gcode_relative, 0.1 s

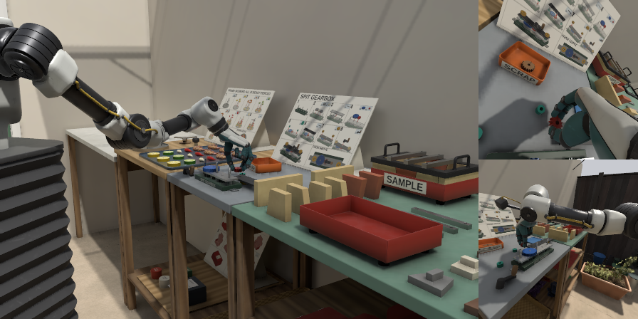R 631 -413 46, 1 0 -100, 52 -85 0, 17, tips 15 30 125, 23 60 125, 7 64 126, -10 40 58, -21 41 52. Base. Camera -783 -1009 386, 90 38 -20, 38 -92 -1

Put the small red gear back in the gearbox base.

G91 G1 X-10.5 Y7.5 Z12.2 A0.0 B0.0 C4.1 S1.8
M100 (thumb) 0.4 1.1 -0.5
M100 (ring) -0.4 0.5 -1.0
M100 (little) -0.5 1.0 -0.9
